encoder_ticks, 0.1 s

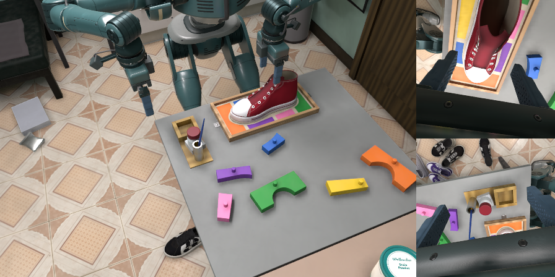R joints 119 62 -102 95 -75 102 -61, 449 -351 981, 0 0 -100, -100 -7 0, 110. L joints 108 25 -100 107 105 -83 -7, 398 51 895, 0 0 -100, 100 5 0, 76. Torso joints 271. Base. Camera 1176 -378 1647, -61 17 -77, 33 94 -6
3401,2757,886,3131,1190,3209,1352,110,3275,2331,913,3266,3243,1098,1967,76,271,0,0,2048

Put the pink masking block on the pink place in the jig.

3401,2757,885,3130,1190,3208,1351,110,3275,2331,913,3264,3242,1098,1967,76,271,2,1,2040
